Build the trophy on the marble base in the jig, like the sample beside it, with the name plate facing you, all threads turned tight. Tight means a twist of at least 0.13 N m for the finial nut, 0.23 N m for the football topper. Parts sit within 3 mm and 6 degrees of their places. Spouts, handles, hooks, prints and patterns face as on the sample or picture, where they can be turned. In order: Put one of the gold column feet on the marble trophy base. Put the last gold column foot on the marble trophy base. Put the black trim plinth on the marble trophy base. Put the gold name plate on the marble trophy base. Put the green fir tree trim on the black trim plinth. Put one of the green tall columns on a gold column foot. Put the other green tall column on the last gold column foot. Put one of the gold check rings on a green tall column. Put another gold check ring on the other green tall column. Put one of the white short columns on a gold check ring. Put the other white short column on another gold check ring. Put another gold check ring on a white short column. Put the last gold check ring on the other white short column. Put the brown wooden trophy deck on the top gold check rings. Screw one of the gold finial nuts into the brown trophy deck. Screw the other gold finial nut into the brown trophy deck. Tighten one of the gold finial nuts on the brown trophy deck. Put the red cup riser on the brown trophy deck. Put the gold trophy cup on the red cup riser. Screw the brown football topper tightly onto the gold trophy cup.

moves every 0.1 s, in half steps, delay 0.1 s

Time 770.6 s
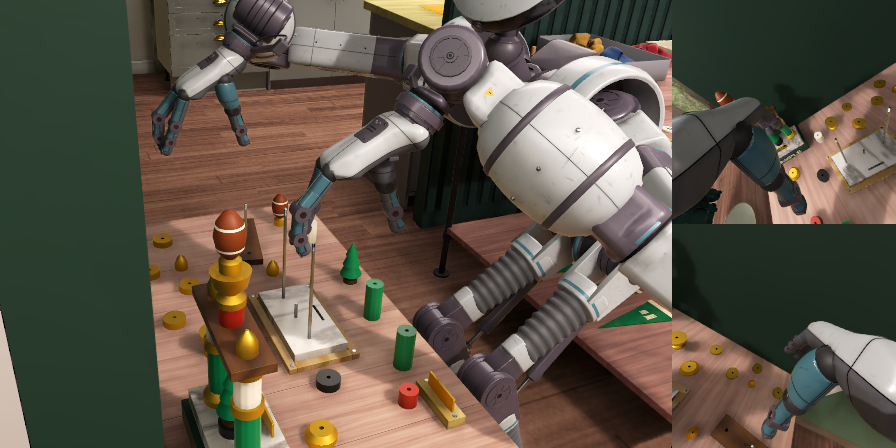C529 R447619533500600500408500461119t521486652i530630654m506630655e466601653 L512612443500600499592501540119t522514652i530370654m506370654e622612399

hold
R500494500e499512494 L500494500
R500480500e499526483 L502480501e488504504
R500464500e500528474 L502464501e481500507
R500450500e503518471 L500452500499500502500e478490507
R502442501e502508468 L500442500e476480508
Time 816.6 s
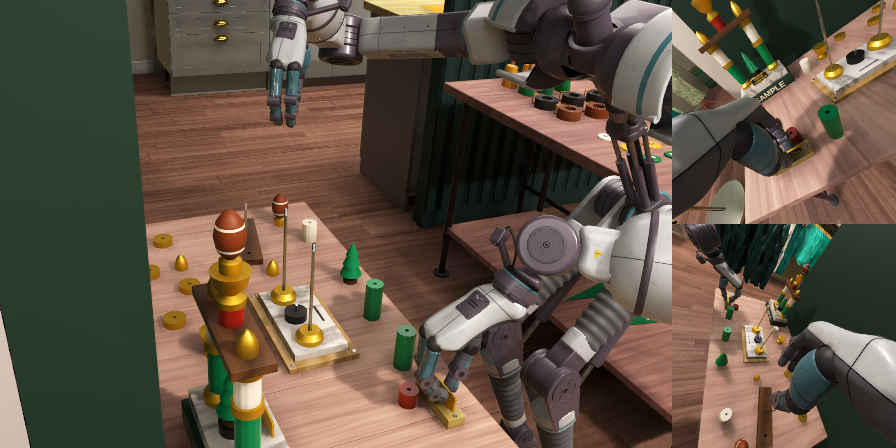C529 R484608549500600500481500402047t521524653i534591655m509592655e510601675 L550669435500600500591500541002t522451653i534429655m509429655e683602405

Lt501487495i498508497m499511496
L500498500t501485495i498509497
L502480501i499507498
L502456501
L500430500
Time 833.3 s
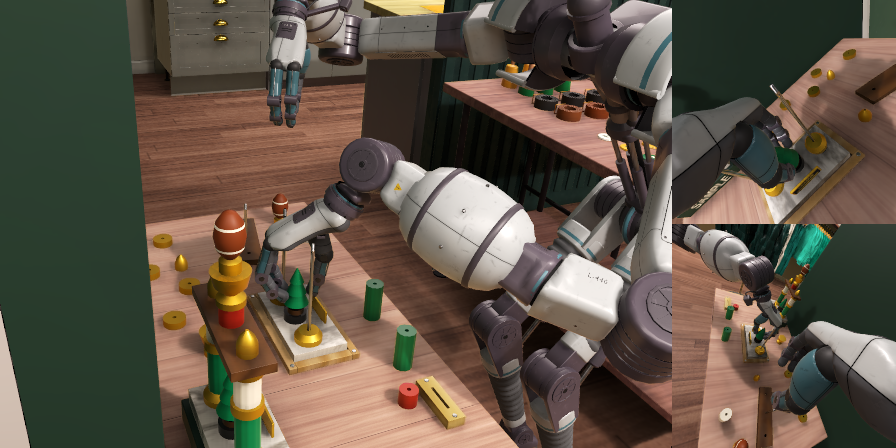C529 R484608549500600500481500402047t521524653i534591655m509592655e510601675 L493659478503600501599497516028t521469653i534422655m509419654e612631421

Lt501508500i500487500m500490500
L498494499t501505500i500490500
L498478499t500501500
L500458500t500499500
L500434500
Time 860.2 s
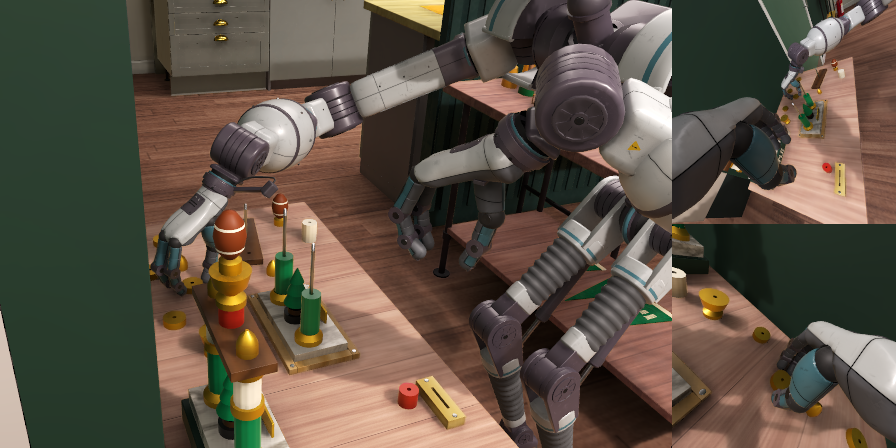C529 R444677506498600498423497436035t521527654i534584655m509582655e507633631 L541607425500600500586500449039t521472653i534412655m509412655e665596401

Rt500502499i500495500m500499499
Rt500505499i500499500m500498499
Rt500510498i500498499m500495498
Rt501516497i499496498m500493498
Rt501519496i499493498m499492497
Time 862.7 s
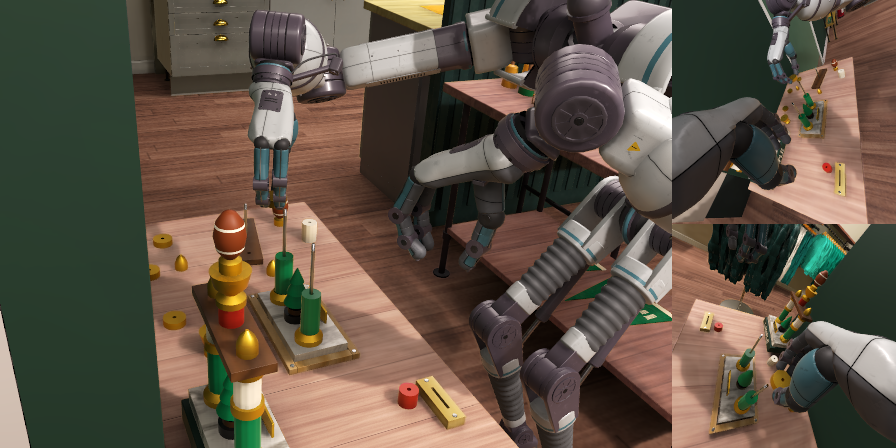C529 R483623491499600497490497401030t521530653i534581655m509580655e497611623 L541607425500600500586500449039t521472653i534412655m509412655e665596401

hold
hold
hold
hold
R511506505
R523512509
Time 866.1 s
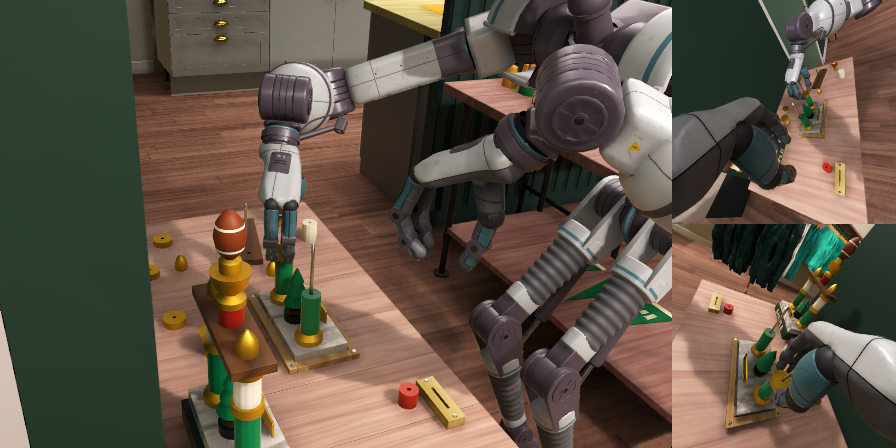C529 R487649492500600497490497401034t522528654i534582655m509581655e502624629 L541607425500600500586500449039t521472653i534412655m509412655e665595401

Rt500496500i500506500m500506500
R501494498t500493499i500508500m500512499
R501476498500504500500t500492499i500510500m500513499
R500458500500510500500t500495500i500507500m500508500
R496446499500518500500t499499500e486470495
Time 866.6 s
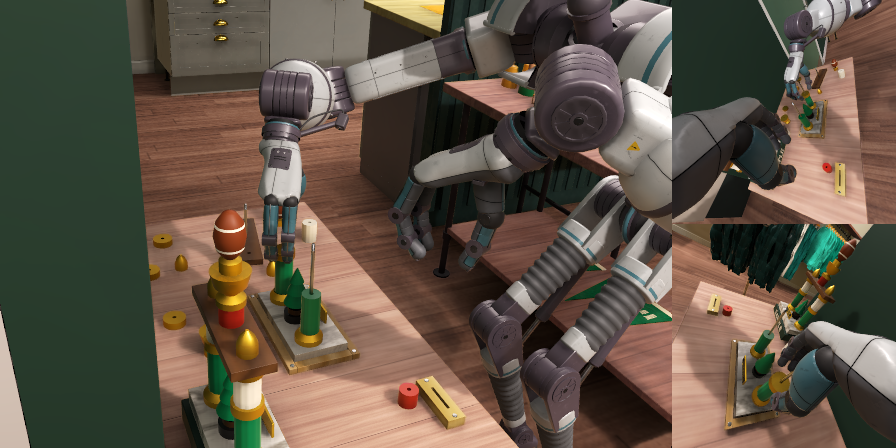C529 R487646492500600497488497401053t522520653i534592655m509594654e502623628 L541607425500600500586500449039t521472653i534412655m509412655e665595401

R488448496500524500500
R472472490502526501500
R454506485502526501500t500501500
R435538481501530498500
R420556478501534498500
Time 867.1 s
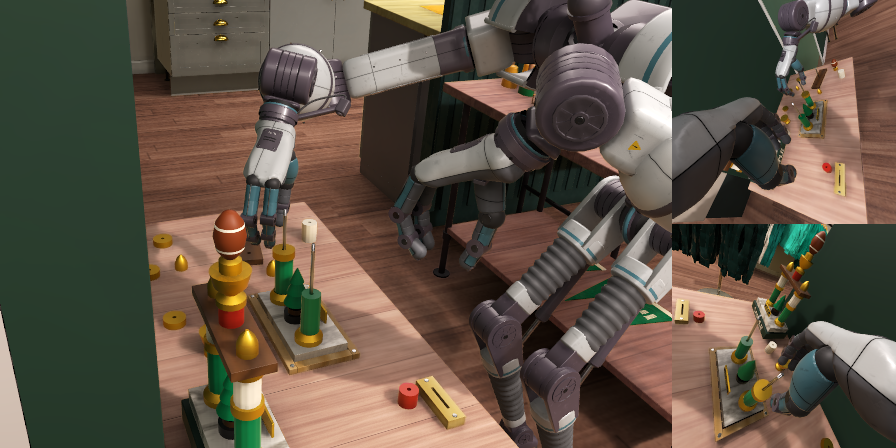C529 R480640490499600498467498406054t521520653i534595655m509595655e499618625 L541607425500600500586500449039t521472653i534412655m509412655e665596401

R415564475500536500500
R413564474500536503500
R413562474500536503500e504514459
R413560474502536501500e505510455
R418558477502536501500e507510451
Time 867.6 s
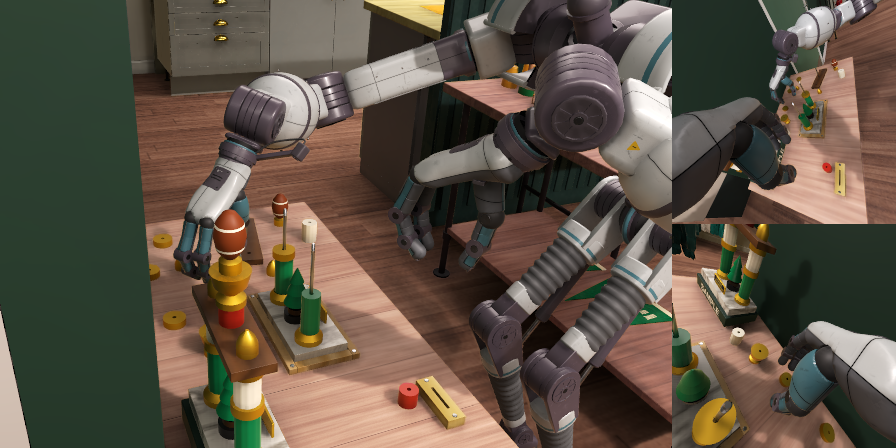C529 R458656484501600499439500421054t521521653i534595655m509595655e501623616 L541607425500600500586500449039t521472653i534412655m509412655e665596401

R426554480500532503500e509512452
R441544483500524503500e506510463
R458530487499518502500
R477516494
hold
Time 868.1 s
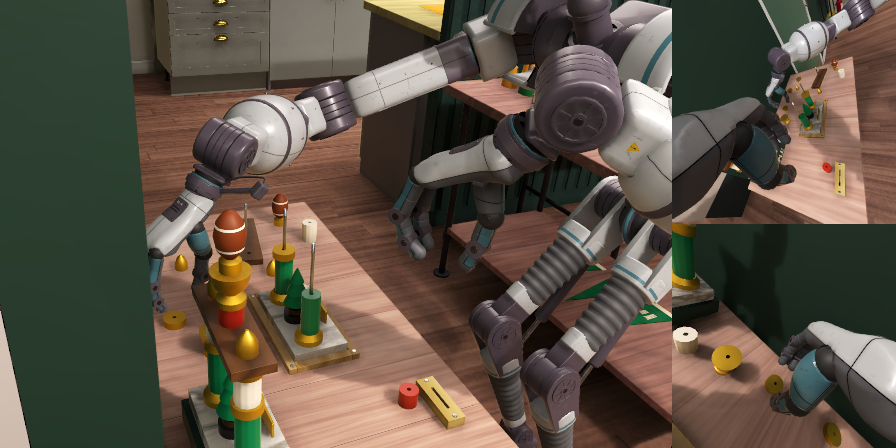C529 R443667480501600500423501436054t521521653i534595655m509595655e502625605 L541607424500600500586500449039t521472653i534412655m509412655e665596401

R500500500500500503500
hold
hold
hold
R499516502499500502500
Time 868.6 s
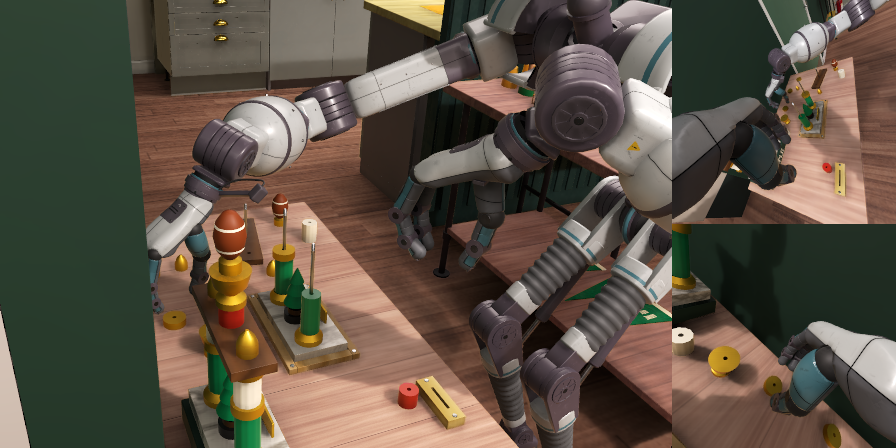C529 R443667479500600500423500437054t521521653i534595655m509595655e502625604 L541607425500600500586500449039t521472653i534412655m509412655e665596401

R500532503497500505500
R500546503
R500544500
R498536499
R500526500
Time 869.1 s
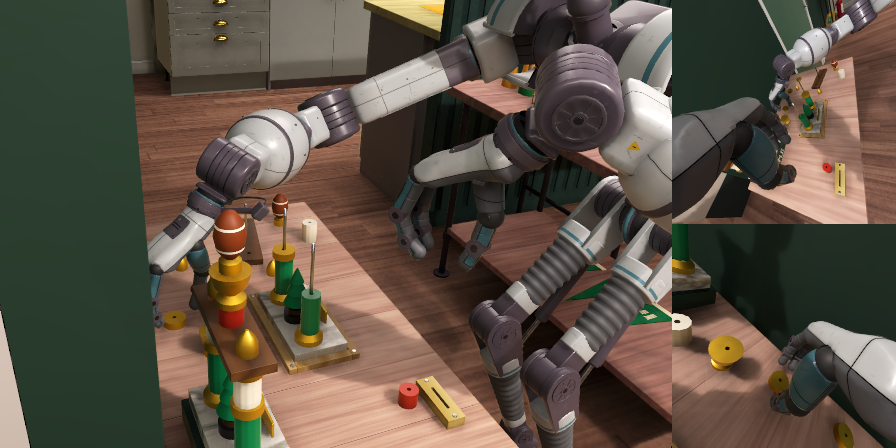C529 R442675480498600499423497437054t521521653i534595655m509595655e504629605 L541607425500600500586500449039t521472653i534412655m509412655e665596401

R500514500
hold
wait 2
Rt500501500i500498500m500498500
Rt500505500i500495500m500494500
Ri500495500
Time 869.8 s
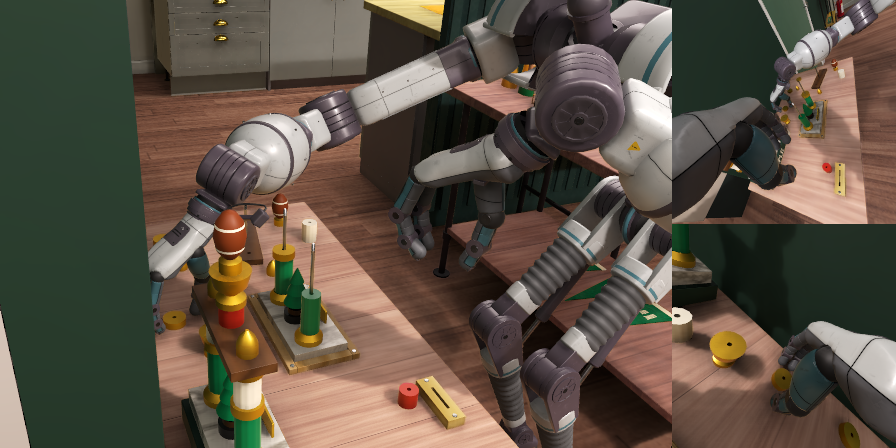C529 R443677480498600499423498436053t521521653i534594655m509594655e505631605 L541607425500600500586500449039t521472653i534412655m509412655e665596401

Ri500495500m500494500
Rt500505500i500495500m500494500
Ri500495500m500494500
Rt500505500i500494500m500494500
Rt500506500i500494500m500494500
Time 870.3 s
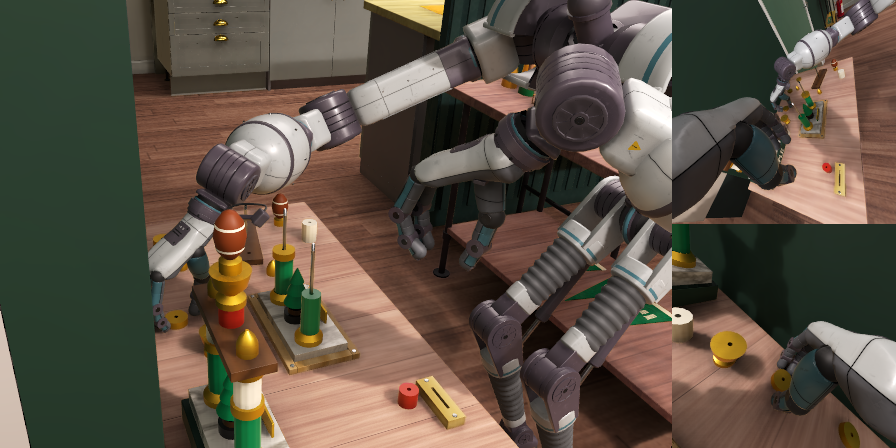C529 R443677480498600499423498436041t521524653i534585655m509584655e505631605 L541607425500600500586500449039t521472653i534412655m509412655e665596401

Rt501506500i500494500m500494500
Rt501507500i500494500m500494500
Rt500503500i500494500m500499500
Rt500505499i499498499m500498499
Rt501511498i499497499m500496498
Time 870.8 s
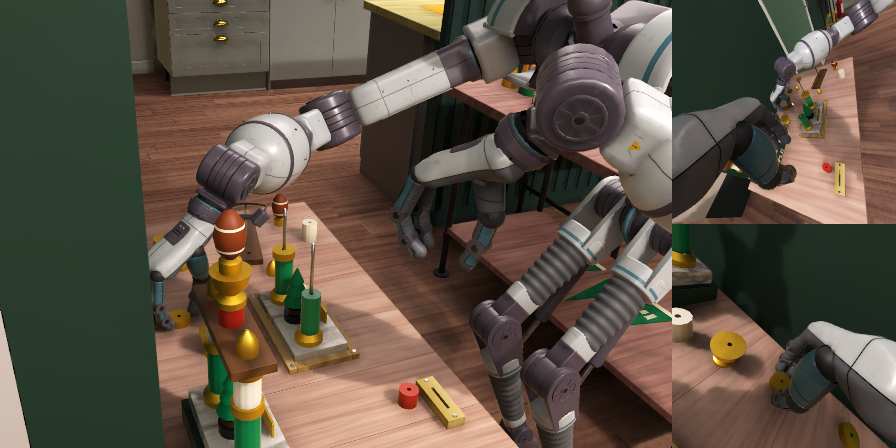C529 R443677480498600499423498436033t521525654i534578655m509579655e505631605 L541607425500600500586500449039t521472653i534412655m509412655e665596401

Rt502517497i499495498m499493497
R499502502t502518496i499494498m499493497
R499484502t501518497i499493498m499492498
R503462500499498502500i499492498e490480508
R518444495497496500500m500492497
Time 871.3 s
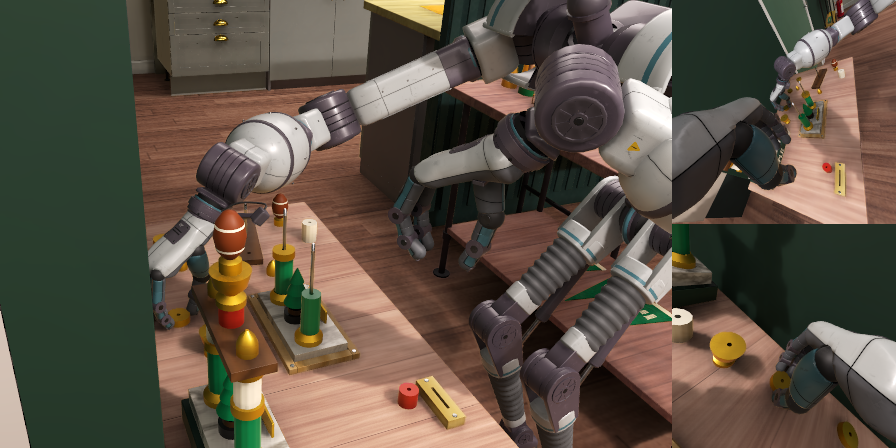C529 R443676480498600499423498436030t521528653i534579655m509578655e505630605 L541607425500600500586500449039t521472653i534412655m509412655e665596401

R539442493500492500500
R558440490500492500500
R569434485500490500500
R575432484501490498500
R576432485501490498500e490476498
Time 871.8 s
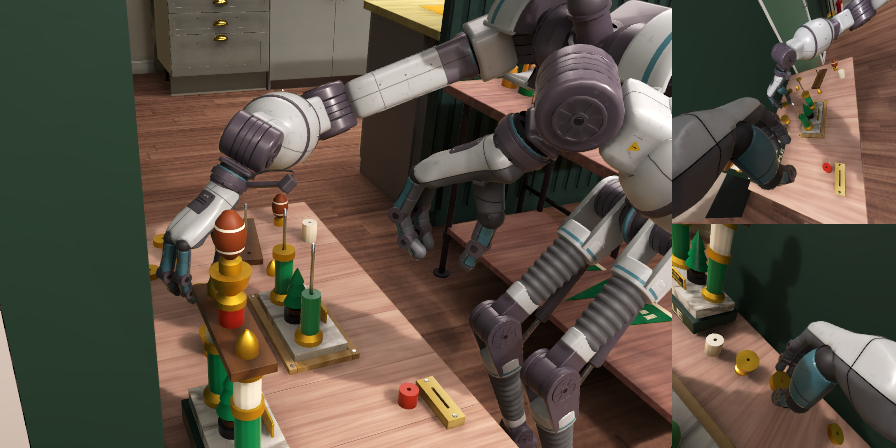C529 R455660477497600498427496431030t521528654i534578655m509578655e503626607 L541607425500600500586500449039t521472653i534412655m509412655e665596401

R576432485501490498500
R576432485501490498500
R576430485501490498500
R576430485501490498500
R578432483501490498500
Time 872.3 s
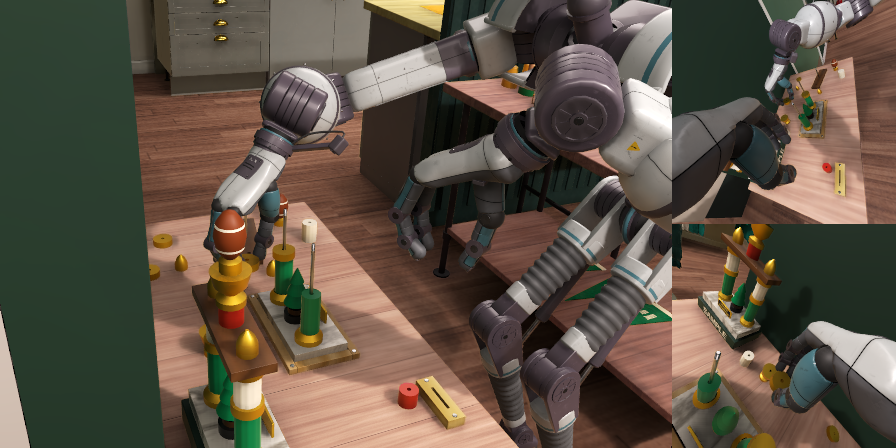C529 R475642473498600498434497425030t521528654i534578655m509578655e501621605 L541607425500600500586500449039t521472653i534412655m509412655e665596401

R578432483501490498500e493470475
R572438484501490498500e493470475
R562442488500490500500e494472474
R550458491e495482482
R535468492501496498500e497486483
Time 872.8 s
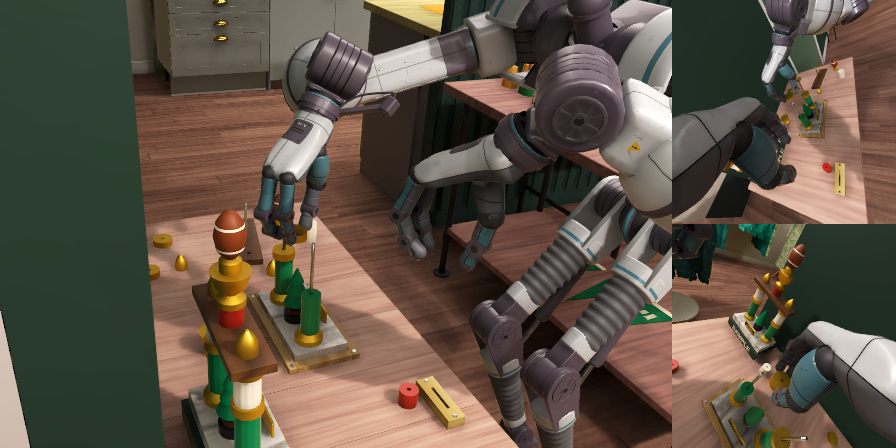C529 R493626470498600497440497420030t521528654i534578655m509578655e499615600 L541607425500600500586500449039t521472653i534412655m509412655e665596401

R517484497
hold
hold
hold
R500500500
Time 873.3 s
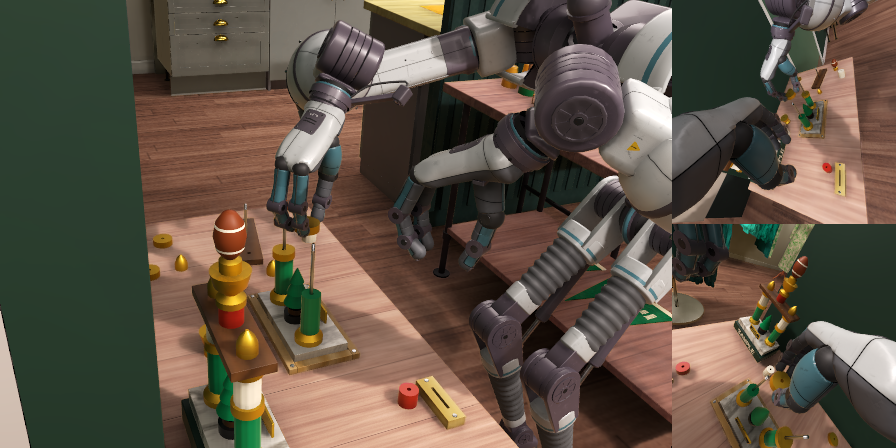C529 R496623469499600498441498419030t521528654i534578655m509578655e499613597 L541607425500600500586500449039t521472653i534412655m509412655e665596401

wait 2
R508504486
R514510473
R517514473
R511516481
R505516493
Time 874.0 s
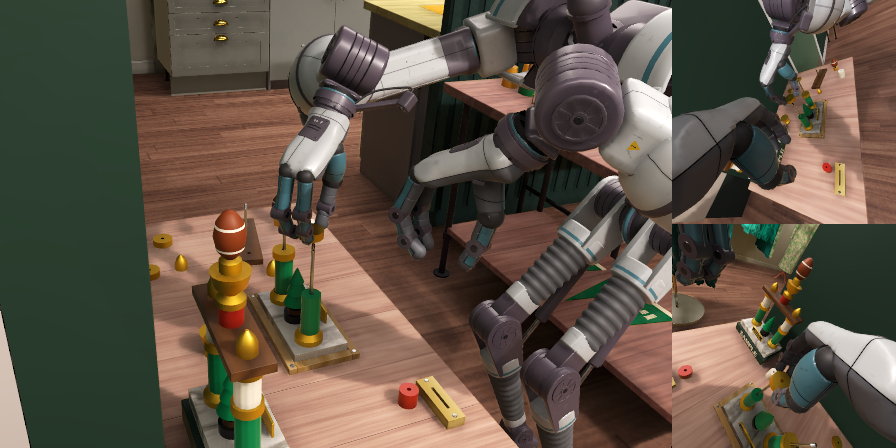C529 R498625465499600498441498419030t521528654i534578655m509578655e499614594 L541607425500600500586500449039t521472653i534412655m509412655e665596401

R501516498
R499510502
hold
hold
hold
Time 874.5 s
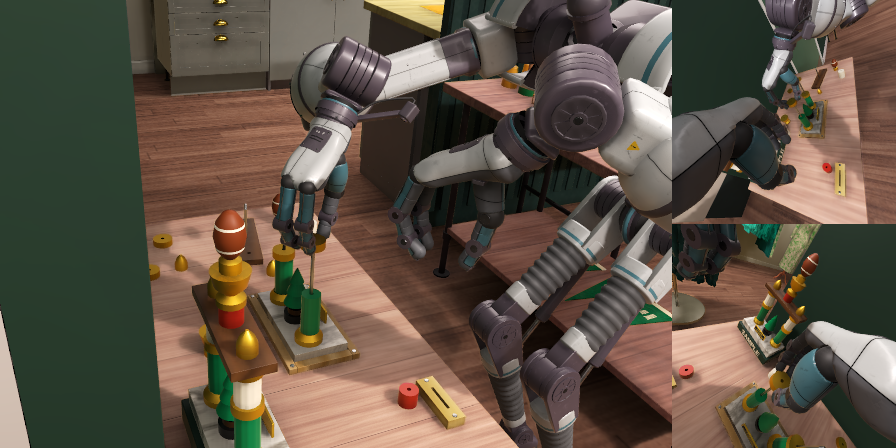C529 R498628464499600498441498419030t521528654i534578655m509578655e500615593 L541607425500600500586500449039t521472653i534412655m509412655e665596401

R500516500
R500534500
R500552500
R500556500e507526515
R500560500e509526516
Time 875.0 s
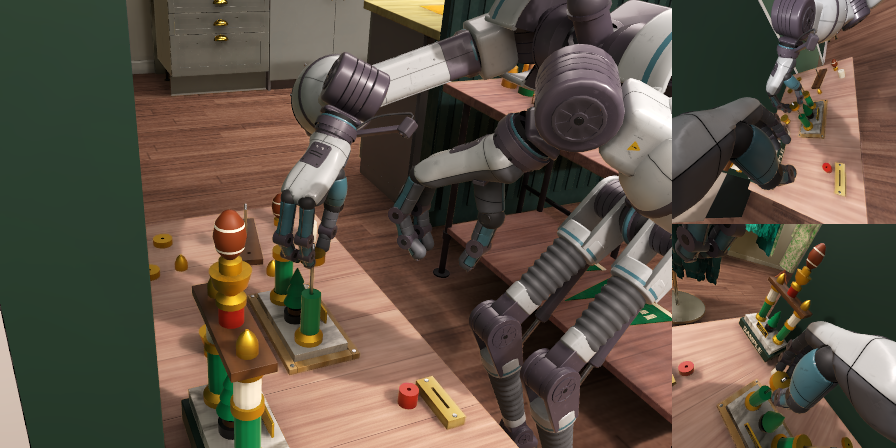C529 R499635464499600498441498419030t521528654i534578655m509578655e501619594 L541607425500600500586500449039t521472653i534412655m509412655e665596401

R500558500e510526514
R500550500
R500538500
R500528500
R500518500
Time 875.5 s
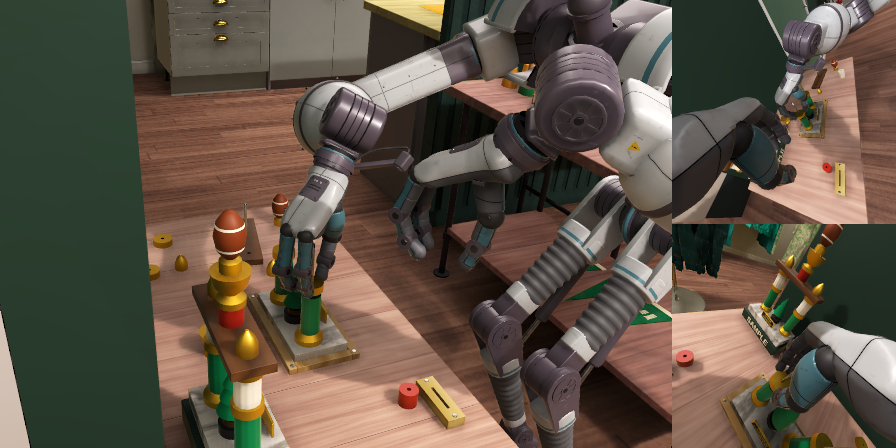C529 R499648464499600498441498419030t521528654i534578655m509578655e503625597 L541607425500600500586500449039t521472653i534412655m509412655e665595401

R500510500
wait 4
R500502500t500511498i499495498m500495498 Lt500502500i500498500m500498500
R500500500t500503500i500499500m500499500 Lt500503500i500496500m500496500
Rt500499500i500501500m500501500 Lt500503500
hold
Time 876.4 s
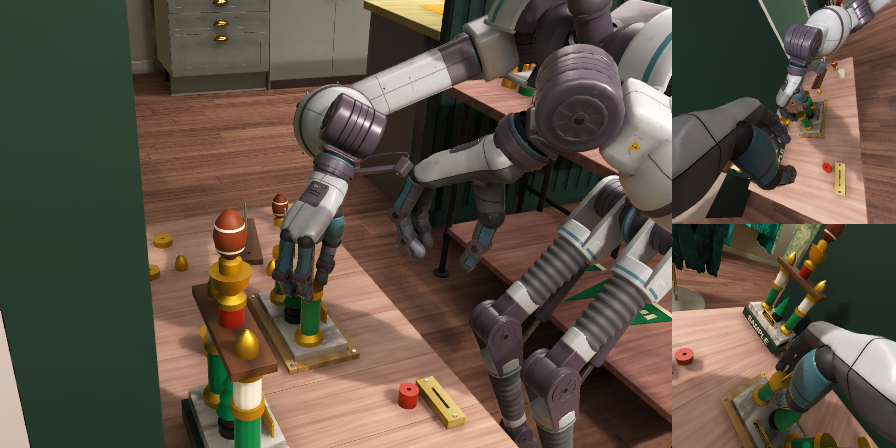C529 R499649464499600498441498419031t521527654i534579655m509578655e504626598 L541607425500600500586500449042t521473653i534411655m509411655e665595401

Rt500499500i500501500m500501500
Ri500501500
Rt500497500i500504500m500504500
Rt500494499i500510499m500511499 L497502500
R500498500i499511499m500512499 L484514506500494500500
R500494500t501498500i499508500m500508500 L468528511500486500500
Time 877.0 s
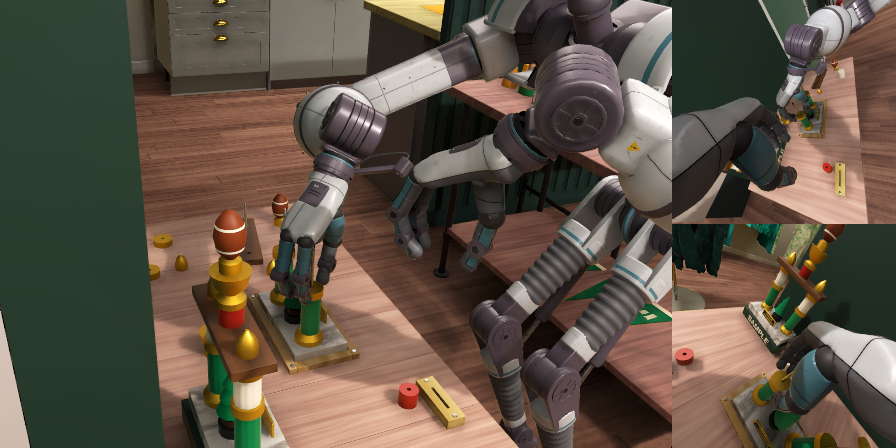C529 R499649464499600498441498419045t521522653i534586654m509587655e504626598 L540607425500600500586500449046t521475653i534409655m509409655e665595401

R500476500t501502500 L447546519500478500500
R500456500t500503500 L432556521500472500500
R500428500t500503500e485462490 L421564525500468500500
R498414506500498500500t500502500e481452492 L418566526500464500500
R495412521500496500500e480454508 L417568528499464502500
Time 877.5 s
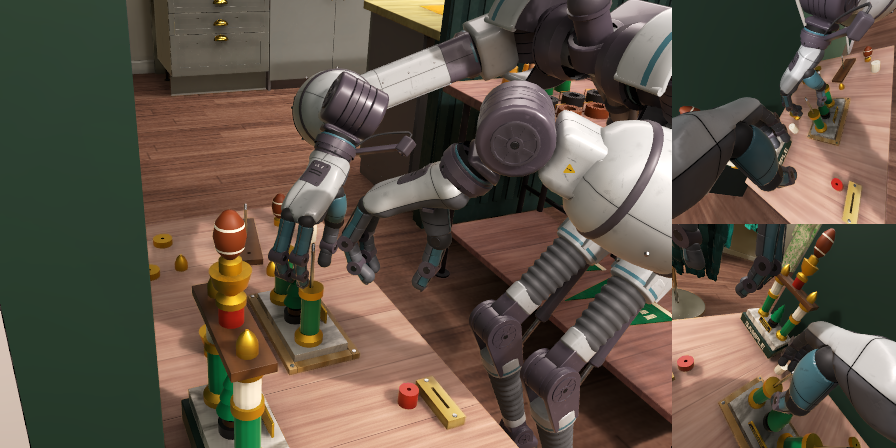C529 R499638464498600498441497419049t521523653i533592655m509592655e502622596 L525620430501600501595499470046t521475653i534409655m509409655e655602402

R492426543500494500500 L417566528499464502500
R488444570500490500500 L416568529497466500500
R485462592501486498500 L416568529497464500500
R483474605501484498500 L415568531498464503500
R480478608501484498500e494490606 L416568529498464503500
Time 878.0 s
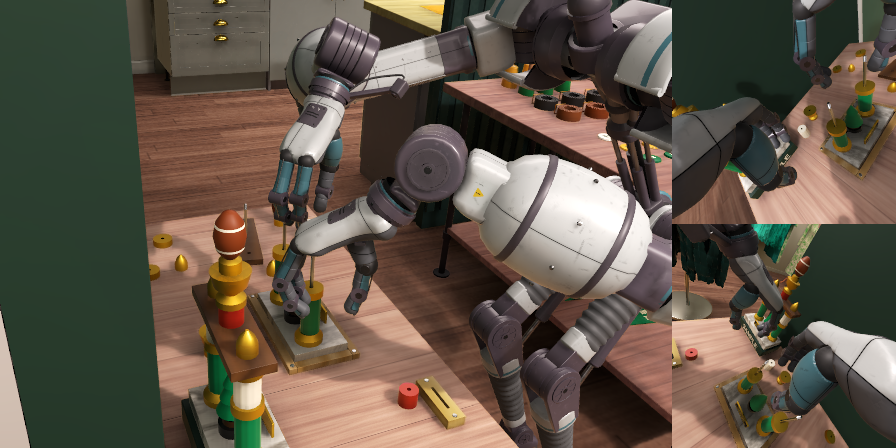C529 R496623480498600498448497415048t521524653i533592655m509592655e498614606 L504637436501600501600499502046t521475653i534409655m509409655e637613406

R480478608501484498500e499484607 L417568528497466500500
R480478608503484500500 L416568526497466500500
R482478609504484498500 L420564524499466502500
R482480609502484497500 L430560524499468502500e430532541
R482478609501484498500 L443544519497476500500
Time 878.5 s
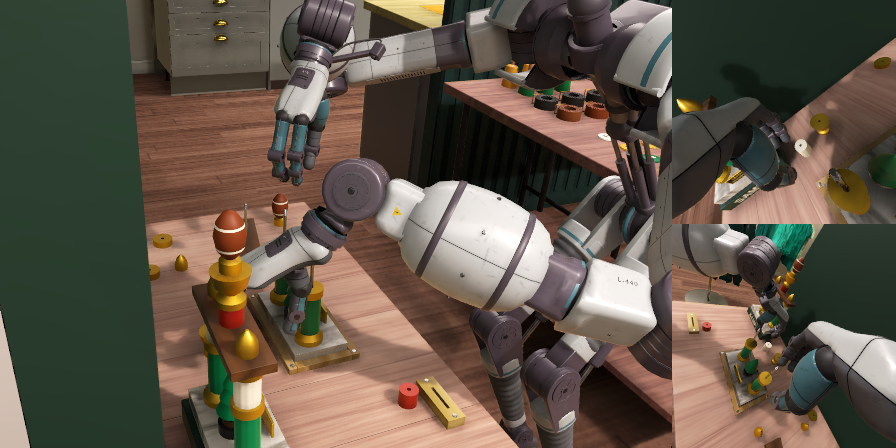C529 R491617508499600499461498408048t521524653i533592655m509592655e498612633 L483655443501600501595499532046t521475653i534409655m509409655e617625416

R482478609501484498500 L459530513496484502500
R482476609502484497500 L479514505
R481478607502484497500 L494506501499496502500
R483480601503484500500e532476591
R483482593503486500500
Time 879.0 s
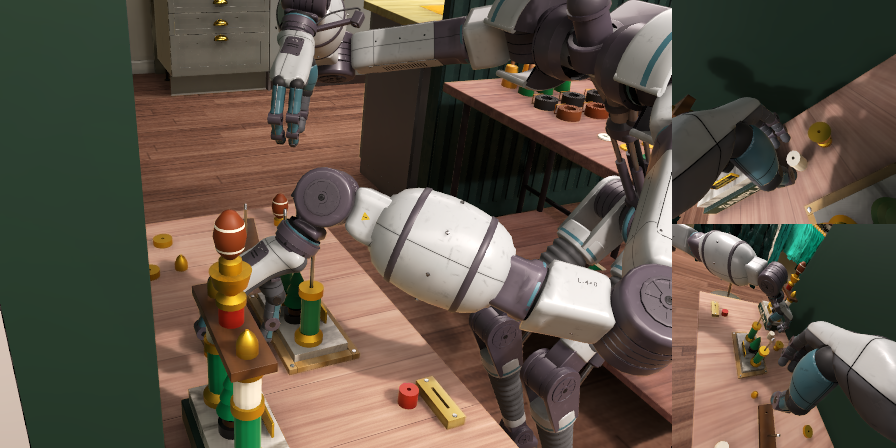C529 R487611535499600499474499403048t521524653i533592655m509592655e504608659 L476660445500600500591500541046t521475653i534409655m509409655e608628422

R486484573501490498500
R489490551501492498500
R494496525
hold
R500502500501500498500 L500500500
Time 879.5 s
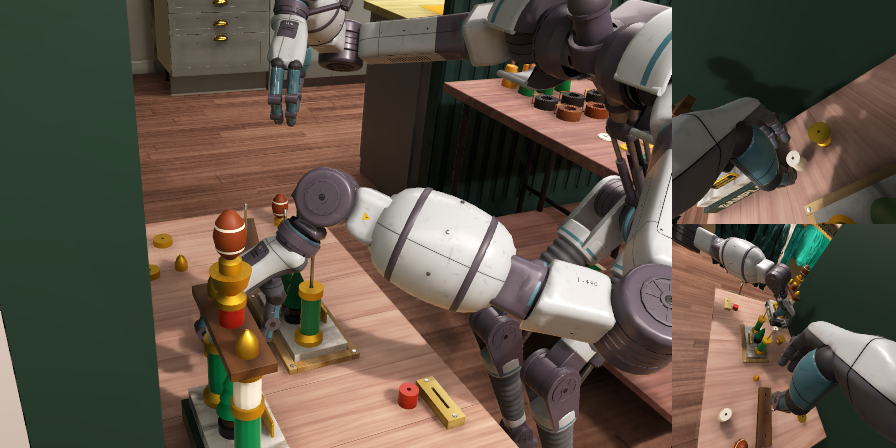C529 R484608549499600499481499402048t521524653i533592655m509592655e510604673 L476660445500600500591500541046t521475653i534409655m509409655e608628422

hold
hold
hold
hold
L499516502
L499532502
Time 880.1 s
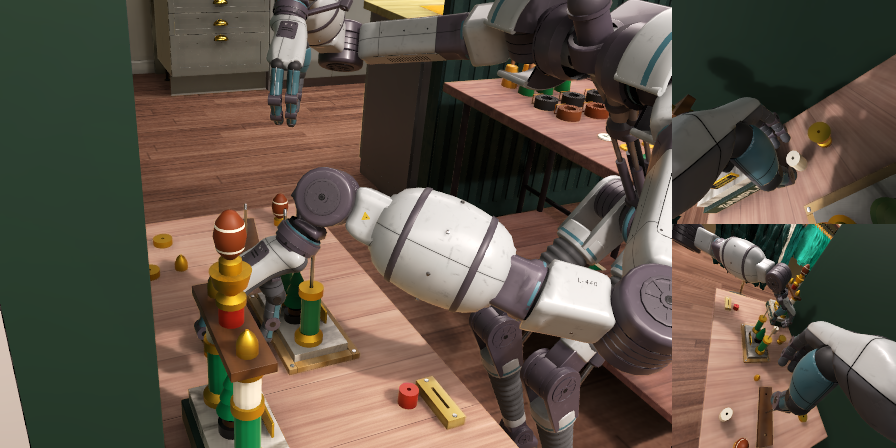C529 R484608549500600500481500402048t521524653i533592655m509592655e510604673 L476660445500600500591500541046t521475653i534409655m509409655e608628422

L500544503
L499540502
L499536502
L500524500
L502514501
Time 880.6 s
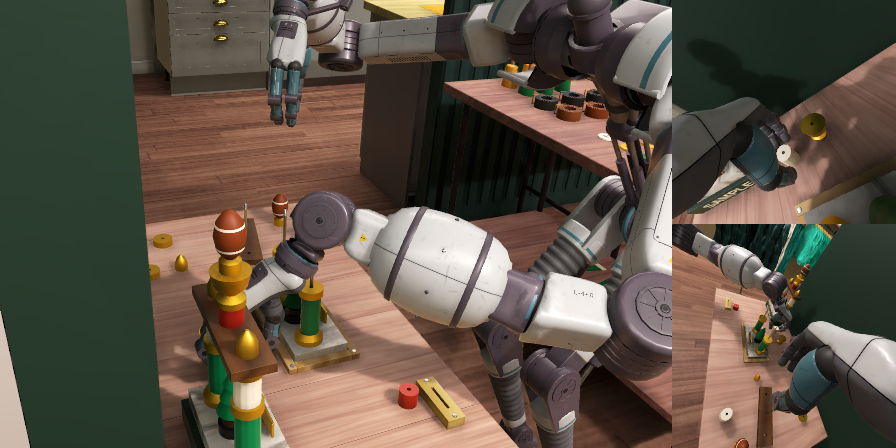C529 R484608549500600500481500402048t521524653i533592655m509592655e510604673 L475670446500600500591500541046t521475653i534409655m509409655e609632423

hold
L500500500
hold
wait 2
Lt500496500i500505500m500504500
Lt500494500i500506500m500505500
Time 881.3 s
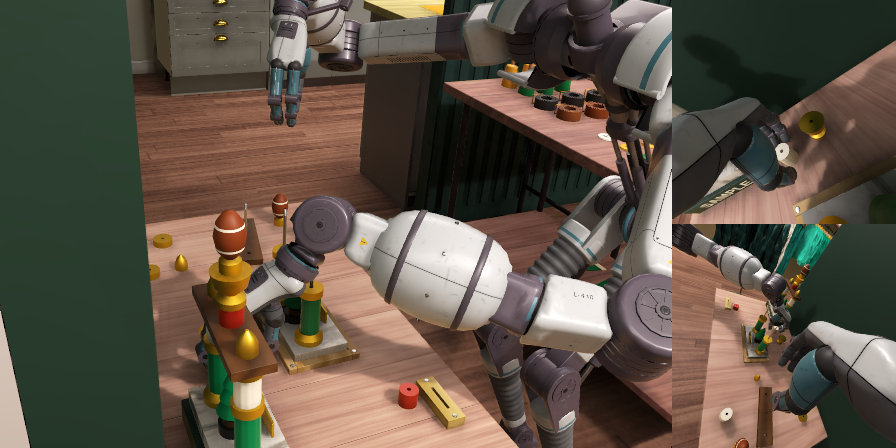C529 R484608549500600500481500402048t521524653i533592655m509592655e510604673 L475671446500600500591500541046t521475653i534409655m509409655e610633424

Li500506500m500505500
Lt500496500i500507500m500505500
Lt500497500i500506500m500505500
Lt500497500i499507500m500505500
Lt500496500i499507500m500505500
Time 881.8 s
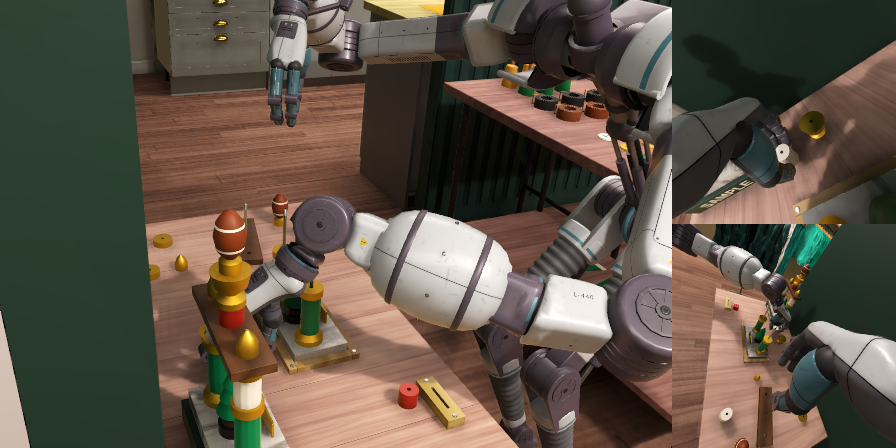C529 R484608549500600500481500402048t521524653i533592655m509592655e510604673 L475671446500600500591500541031t522468653i534418655m509416655e610633424

Lt500496500i500507500m500505500
Lt500501500i500501499m500505500
Lm500502500
Lt501493499i499506499m500502499
Lt501486497i499508498m500503498
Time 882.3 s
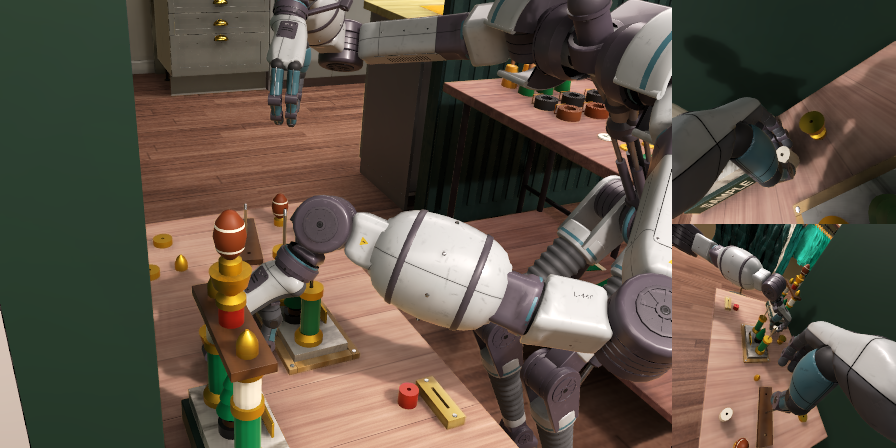C529 R484608549500600500481500402048t521524653i533592655m509592655e510604673 L475670446500600500591500541026t521469654i534423655m509422655e610633424

hold
Li499507498m500504498
L500490500500504500500
L500470500500508500500
L507446505500516500500i499508498e504470481
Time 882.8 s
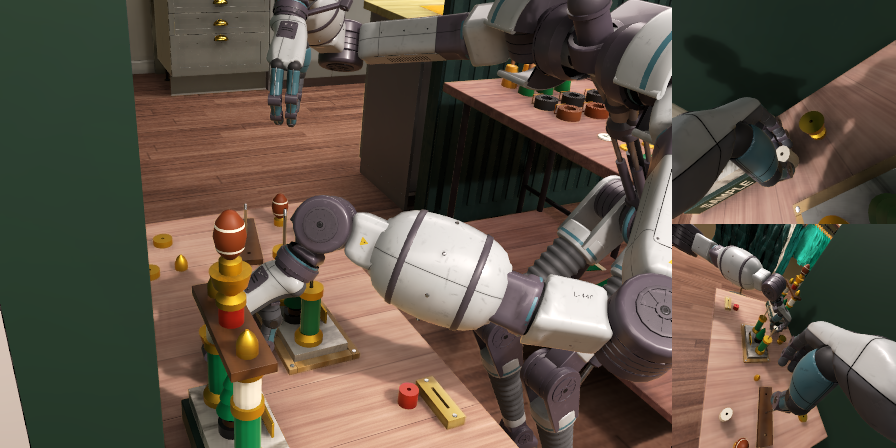C529 R484608549500600500481500402048t521524653i533592655m509592655e510604673 L475670446500600500591500541023t521466653i534424655m509422654e610633424

L520426514500528500500
L529414521500536500500
L536408525501538498500t502486497i498509497m500505498
L538408526503540500500t502485496
L538408529503540500500t503484496i498510497m500506498
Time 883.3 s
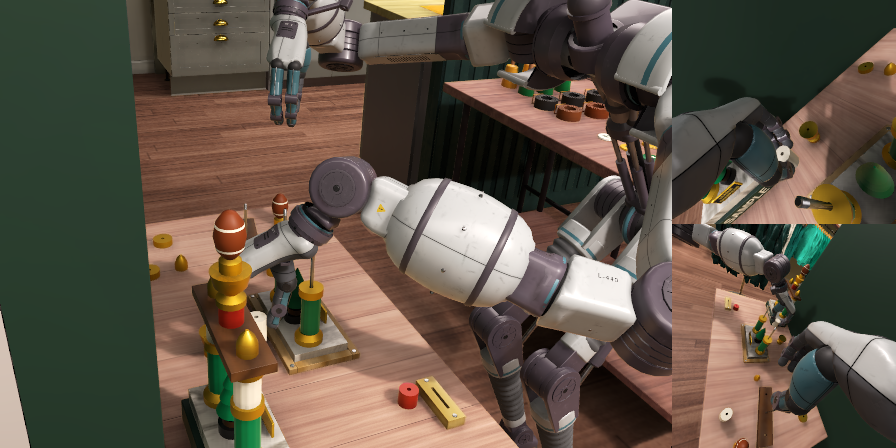C529 R485608549500600500481500402048t521524653i533592655m509592655e510604673 L481652450500600499598500518022t521466653i535424655m509422654e613624418

L539408528501540498500
L538406529501540498500e508454479
L538408526501540498500
L534414524503536500500
L528428522503532500500
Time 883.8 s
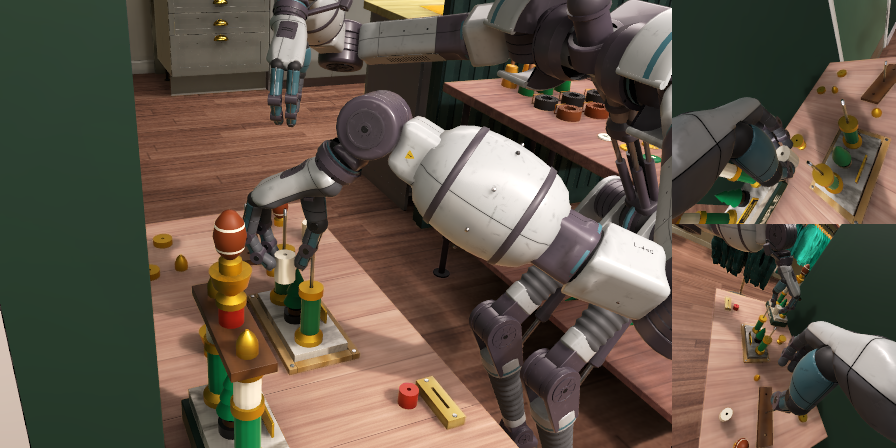C529 R484608549500600500481500402048t521524653i533592655m509592655e510605673 L490629457500600499598500482022t521466653i535424655m509423654e616614412

L523444516501524498500
L515466510501516498500
hold
L502496501
hold
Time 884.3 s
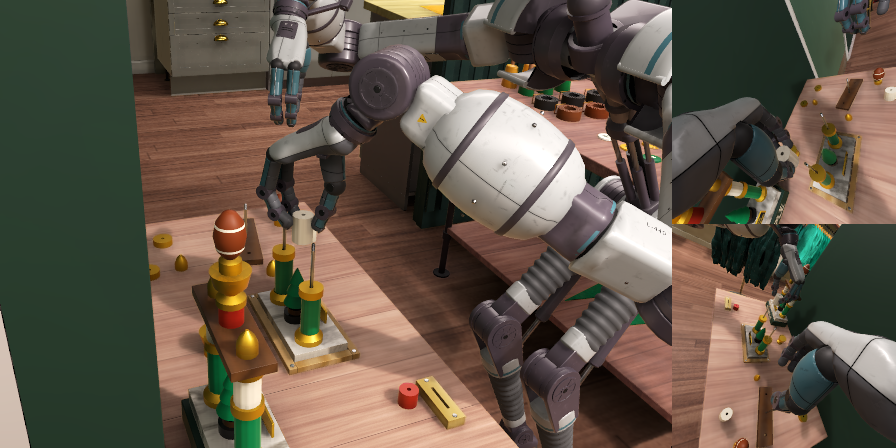C529 R484608549500600500481500402048t521524653i533592655m509592655e510605673 L495617461499600500593500464022t521466653i535424655m509423654e615610411

hold
hold
L511506508503500500500
L522510518506500499500
L523514516506500499500
L516514511504500501500
